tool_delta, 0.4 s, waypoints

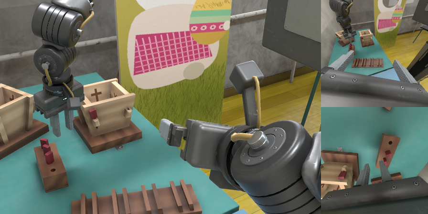R -251 482 769, -9 98 15, -66 5 -75, 28. L 63 277 425, -21 38 90, 96 25 12, 110. Base. Camera 617, 0 48 88, 100 0 0

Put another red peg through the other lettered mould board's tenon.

R506547523491493485500 L500500500
